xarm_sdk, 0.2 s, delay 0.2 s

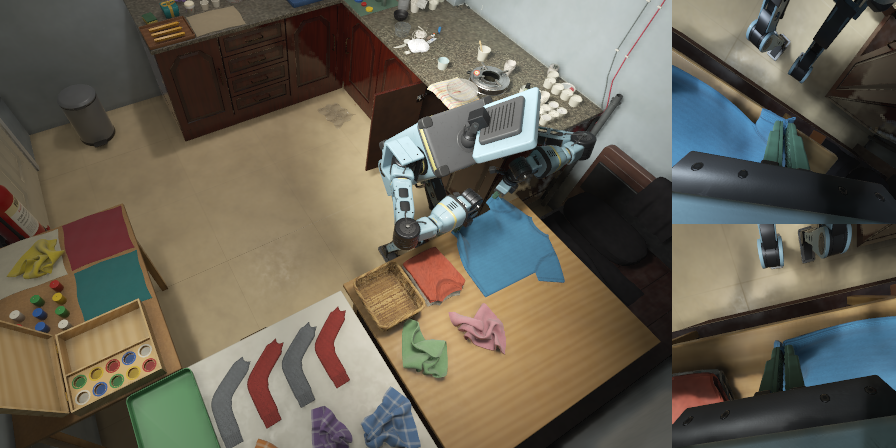R 353 -106 817, -1 0 -100, -6 100 0, 5. L 300 128 864, -16 -7 -99, -42 91 0, 5. Base. Camera 1033 -1070 2361, -50 27 -83, 44 90 3
right.set_servo_cartesian([353.1, -106.3, 817.3, 179.9, -0.5, -176.4])
right.set_gripper_position(39)
left.set_servo_cartesian([299.9, 127.9, 864.1, 179.8, -9.8, -155.3])
left.set_gripper_position(42)
base.move(0.0, 0.0, 0.0)

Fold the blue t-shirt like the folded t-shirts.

right.set_servo_cartesian([354.0, -106.3, 818.2, 179.9, -0.6, -176.4])
right.set_gripper_position(52)
left.set_servo_cartesian([303.0, 127.8, 865.3, 180.0, -10.3, -155.8])
left.set_gripper_position(56)
